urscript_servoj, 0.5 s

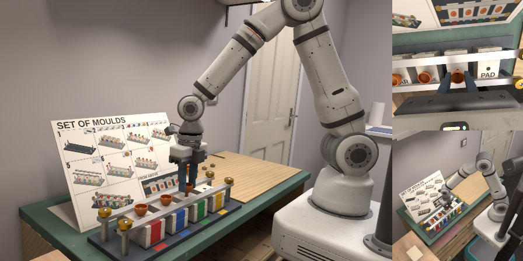R joints -38 21 123 0 37 36, 397 261 978, 0 0 -100, 2 -100 0, 31. Torso joints 545. Base. Camera -123 848 1286, 64 -75 -18, -75 -66 6
servoj([-0.6579, 0.3582, 2.1446, 0.0040, 0.6424, 0.6337])
rq_move(183)
set_torso([0.545])
set_base([0.000, 0.000, 0.0000])

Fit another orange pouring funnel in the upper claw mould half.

servoj([-0.6577, 0.3800, 2.1505, 0.0042, 0.6142, 0.6332])
rq_move(190)
set_base([0.000, 0.000, -0.0001])
